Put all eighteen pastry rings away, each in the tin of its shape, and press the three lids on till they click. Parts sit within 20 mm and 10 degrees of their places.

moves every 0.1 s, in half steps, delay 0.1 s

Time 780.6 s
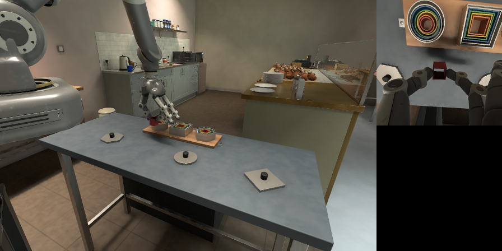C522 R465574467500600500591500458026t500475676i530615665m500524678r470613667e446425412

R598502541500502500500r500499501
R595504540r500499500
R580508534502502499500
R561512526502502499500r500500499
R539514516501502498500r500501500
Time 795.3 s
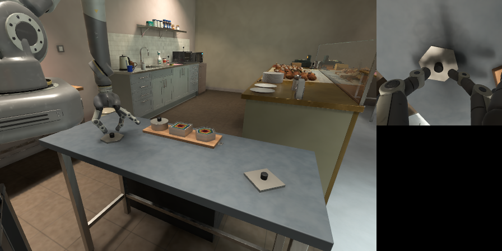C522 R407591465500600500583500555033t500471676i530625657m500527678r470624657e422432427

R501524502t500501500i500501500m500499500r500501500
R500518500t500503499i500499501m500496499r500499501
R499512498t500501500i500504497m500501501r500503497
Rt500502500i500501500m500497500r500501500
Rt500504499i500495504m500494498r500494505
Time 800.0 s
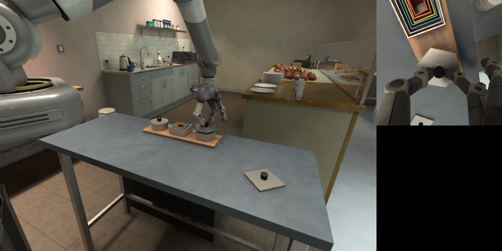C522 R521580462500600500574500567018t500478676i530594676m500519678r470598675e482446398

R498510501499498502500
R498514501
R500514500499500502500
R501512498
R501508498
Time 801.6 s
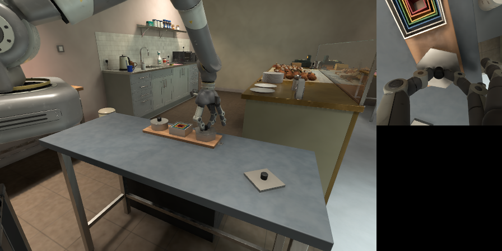C522 R521585462498600499574502568018t500478674i530594676m500518676r470598675e484451400

hold
R498522499t500504500m500494499r500499500e507510498
R498510499t500502500m500498500e504502495
R498502499t500499500m500501500r500501500e501496496
R498498499r500501500e501496498
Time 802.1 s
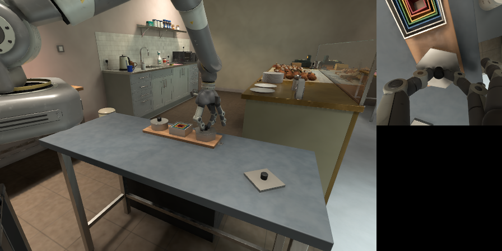C522 R521585462498600499574502568019t500477675i530594676m500519676r470597675e484451399

Re500498500
R500498500
Ri500504498m500501500r500503498
hold
R500498500t500495500m500505500
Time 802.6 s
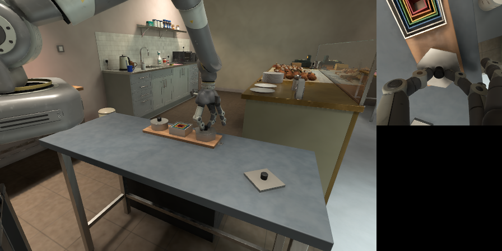C522 R521585462498600499574502568022t500476675i530596675m500521677r470600675e484450399

R500488500t500492501i500514493m500507501r500512492
R501474496i500518490r500516490
R512460481t500496501i500516490m500505501r500516489
R523452459i500515489r500513490
R538460436r500508493
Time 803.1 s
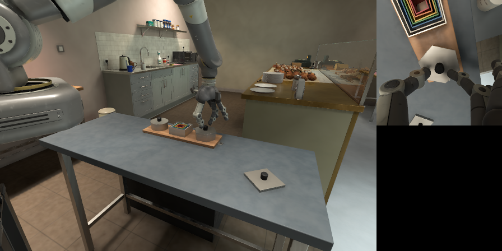C522 R523578459499600500573501568036t500469675i530614665m500528678r470617664e483444394

R547476418r500506495
R553492411i500504497
R553498411498500499500i500503498e521494444
R552502409e521498444
R554500409
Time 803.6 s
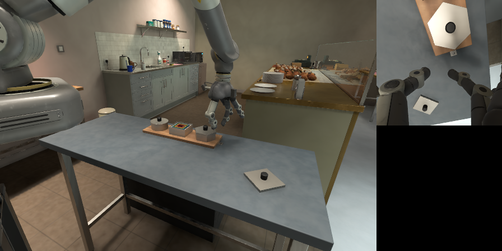C522 R536573436499600499573501568037t500469676i530625657m500529678r470624657e487440379

R553500411
R552502413501500498500
R551506411
R551508411
R551512411
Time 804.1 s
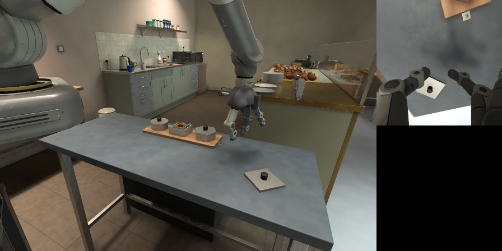C522 R550574411500600500573501568037t500469676i530625657m500529678r470624657e491441365

R551520413
R549530418
R544540427
R532546447
R518548468
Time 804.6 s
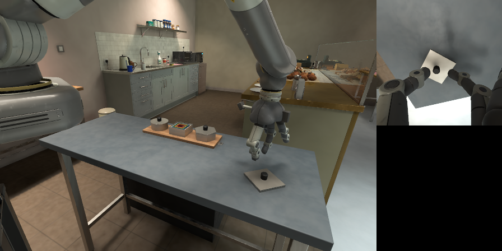C522 R564582389499600500573501568037t500469676i530625657m500529678r470624657e497450355

R509538484e512528487
R504524495
R501510498
hold
hold
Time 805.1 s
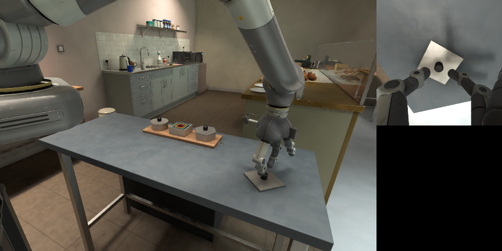C522 R565589386499600499573501568037t500469676i530625657m500529678r470624657e499455354

hold
R500510500t500504500m500497500
R499520502501500498500m500496500
R501524502t500504500
R500524500i500499501m500497500r500499501
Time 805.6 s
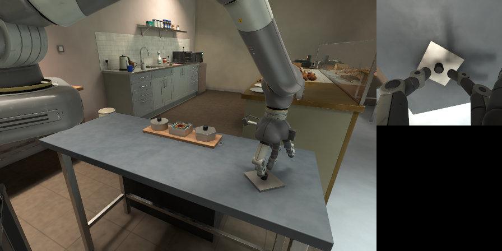C522 R565592386500600500573500568031t500472676i530625657m500526678r470624657e500457354

R500520500502500501500i500500499r500501500
R500512500t500502499i500499501m500497499r500499501
R500504500t500499500i500501499m500501500r500500499
Rt500502499i500501499m500497499r500499501
Rt500505499i500497502m500493498r500497502
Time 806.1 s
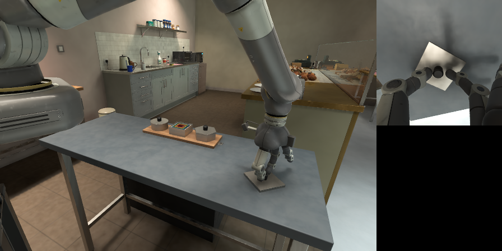C522 R565596386500600500573500568027t500473675i530623659m500524677r470622660e501459354

Ri500492506r500494505
Ri500491507r500491507
Rt500498501i500509493m500503502r500505495
Rt500501500i500511491m500498500r500505496
R500498500t500503499i500506495m500495499r500499500
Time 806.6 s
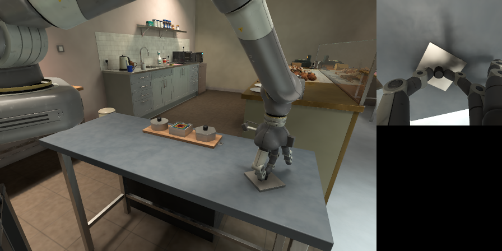C522 R565596386500600500573500568022t500476675i530615665m500521677r470618663e501459354

R500488500t500505499i500496503m500493498r500492506
R500474500i500493505r500492506
R496448505500496500500i500495503r500492505
R488428513500492500500i500498502m500494498r500492505
R475420530500488500500t500504499r500492505
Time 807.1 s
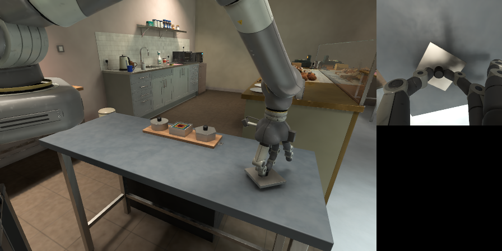C522 R565588387500600501572499569019t500477675i530607671m500519677r470611668e497451354

R461424549500484500500i500502498r500492505
R448438564500482500500i500500499r500492505
R441456572498482501500i500496502r500492504
R438470578499482502500i500493504r500494503
R435480579499480502500i500492505r500496502e481476528
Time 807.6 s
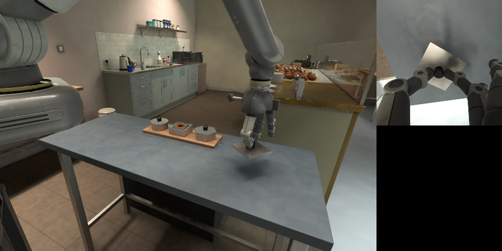C522 R552571403501600500560499580019t500477675i530606671m500519677r470599675e488437361

R433486578499480502500r500496501
R435492579500480500500
R435498581500480500500
R434498583500480500500
R433498580501478502500
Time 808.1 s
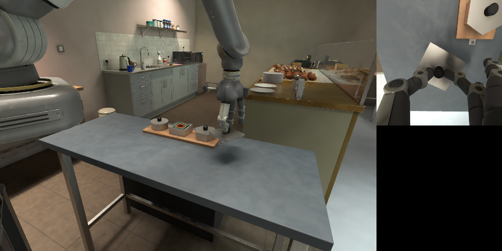C522 R534568425501600500544500590019t500477675i530599675m500519677r470594676e484433371

R433500578501478502500
R435500579500480500500
R435500581500480500500e487504544
R432500582500480500500e490508543
R433502578500480500500
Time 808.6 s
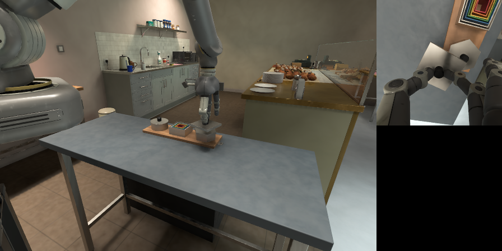C522 R515569447500600500525500597019t500477675i530599675m500519677r470594676e480434384

R435506579502480501500
R435512579502482501500
R438518578500482500500
R442524571500484500500
R455532555502488501500
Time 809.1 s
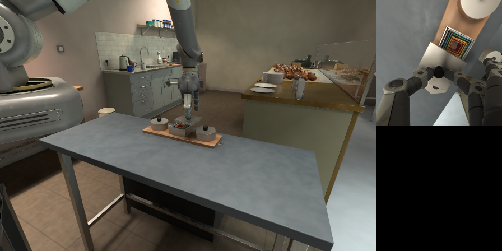C522 R498572469500600500507500600019t500477675i530599675m500519677r470594676e476439399

R468536539502490501500
R484530520
R493522508502496499500
hold
hold
